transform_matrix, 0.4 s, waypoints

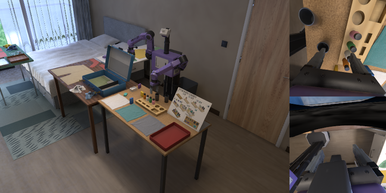R 179 -485 1111, 0 0 -100, 0 -100 0, 94. L 436 161 963, 1 -1 -100, 99 -10 1, 78. Base. Camera 2105 1611 2207, -62 -59 -51, -69 72 1
right matrix: 1.000 0.000 0.000 0.179 0.000 -1.000 0.000 -0.485 0.000 0.000 -1.000 1.111; gripper: 0.094
left matrix: 0.101 0.995 0.005 0.436 0.995 -0.101 -0.006 0.161 -0.005 0.006 -1.000 0.963; gripper: 0.078
base: 0.000 0.000 0.000

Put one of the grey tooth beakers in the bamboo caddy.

right matrix: 1.000 0.000 0.001 0.179 0.000 -1.000 0.000 -0.485 0.001 0.000 -1.000 1.112
left matrix: 0.103 0.995 -0.002 0.372 0.995 -0.103 0.005 0.155 0.005 -0.002 -1.000 0.913
